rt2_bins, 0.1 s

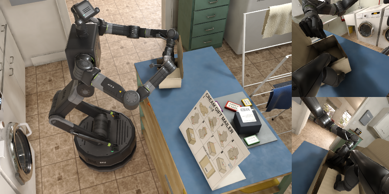R 511 -19 112, 0 35 -94, 9 93 35, 25, tips 15 20 106, 17 75 107, 7 44 74, -10 40 66, -22 39 59. L 497 107 24, -32 -8 -94, 2 100 -9, 9, tips 17 -39 121, 22 -63 125, 4 -63 124, -12 -65 121, -29 -65 109. Base. Camera 402 -1499 1412, -2 68 -73, 100 -2 -4

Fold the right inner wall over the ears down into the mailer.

0 128 117 137 143 128 128 187 129 127 128 128 128 128 128 128 128 128 128 128 128 128 128 128 128 128 128 128 128 233 128 128 128 128 128 128 128 128 128 128 128 128 128 128 128 128 128 128
